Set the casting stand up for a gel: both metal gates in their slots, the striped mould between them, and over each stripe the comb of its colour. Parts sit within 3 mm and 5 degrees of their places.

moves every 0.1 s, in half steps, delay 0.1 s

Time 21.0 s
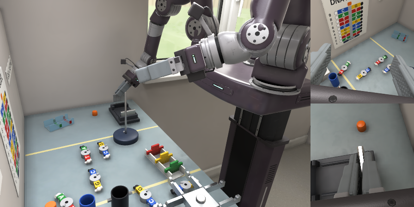C525 R459614512438572469456500590009e514508514 L497541375412541523531513594094e571457385

hold
hold
hold
hold
hold
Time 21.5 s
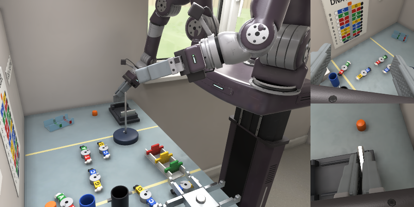C525 R459614512438572469456500590009e515508514 L497541375412541523531513594094e571457385

R500498498
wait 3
R502500498
R500504498e494502503
R500508496e489504507
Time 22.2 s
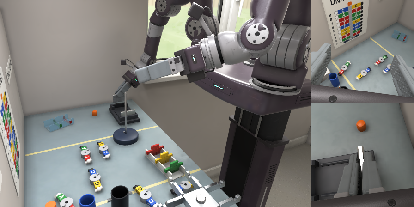C525 R459614512438572469456500590009e514508514 L497541375412541523531513594094e571457385

R498508496502498500500e489504507
R498508498e491504505
R500508498e491506505
R502508498e493506507
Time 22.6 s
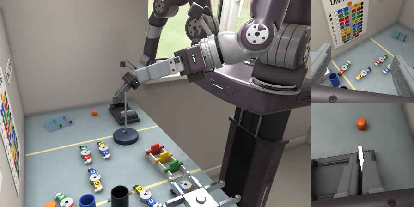C525 R458616512438572469455500589009e512509515 L497541375412541523531513594094e571457385

R502508498e493506507
R502510500e491508507
R502510500e491508507
R502510500e491508507
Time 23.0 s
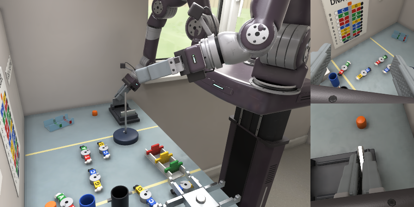C525 R458619512438572469455500589009e510511517 L497541375412541523531513594094e571457385

R502508498e491506507
R502508498e493508505
R500508498e493508505
R500508500
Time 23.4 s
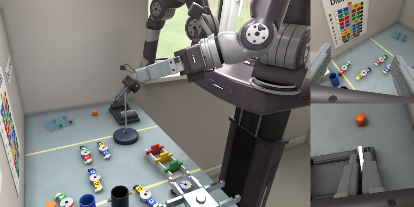C525 R458621512438572469455500589009e509513518 L497541375412541523531513594094e571457385

R502508500
R502510500
R502510498
R502498498
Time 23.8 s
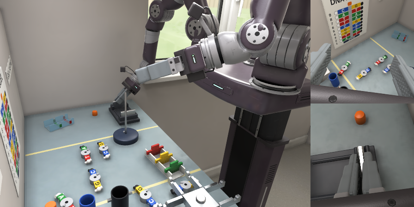C525 R458623512438572469455500589009e508514518 L497541375412541523531513594094e571457385

hold
hold
hold
hold
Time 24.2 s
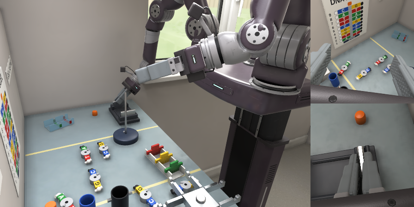C525 R458623512438572469455500589009e508514518 L497541375412541523531513594094e571457385

hold
R502498500500500500513
hold
hold
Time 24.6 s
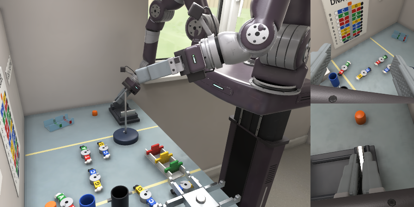C525 R458623512438572469455500589010e508514518 L497541375412541523531513594094e571457385

hold
R500496498
R500482498
R500464498
